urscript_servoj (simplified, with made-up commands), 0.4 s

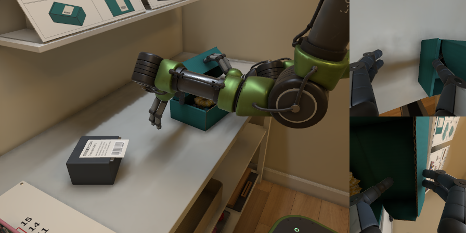R joints -47 -8 93 -54 -48 68, 531 25 942, 98 5 18, -18 -1 98, 56, tips 0 -37 135, 12 36 136, -12 36 136. L joints 14 5 92 56 -94 77, 538 204 851, 27 -23 -94, -1 -97 23, 106, tips 0 63 145, 12 -60 147, -12 -60 147. Torso joints 671. Base. Camera -5 747 1289, 59 -62 -51, -74 -67 -4
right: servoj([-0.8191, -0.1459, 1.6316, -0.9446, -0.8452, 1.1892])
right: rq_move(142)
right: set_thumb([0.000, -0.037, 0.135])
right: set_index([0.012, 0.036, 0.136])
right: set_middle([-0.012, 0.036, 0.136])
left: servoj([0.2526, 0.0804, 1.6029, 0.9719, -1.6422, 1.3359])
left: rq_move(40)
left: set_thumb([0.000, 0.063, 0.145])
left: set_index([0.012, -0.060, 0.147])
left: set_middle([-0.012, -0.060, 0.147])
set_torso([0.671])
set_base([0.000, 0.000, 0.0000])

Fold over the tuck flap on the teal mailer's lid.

right: servoj([-0.7720, -0.1168, 1.7233, -0.8514, -0.8849, 1.0371])
right: rq_move(154)
right: set_thumb([0.000, -0.038, 0.135])
right: set_index([0.012, 0.031, 0.135])
right: set_middle([-0.012, 0.031, 0.135])
left: servoj([0.2370, 0.0768, 1.6015, 0.9375, -1.6272, 1.3380])
left: rq_move(70)
left: set_thumb([0.000, 0.054, 0.147])
left: set_index([0.012, -0.061, 0.147])
left: set_middle([-0.012, -0.061, 0.147])
set_base([0.000, 0.000, -0.0001])
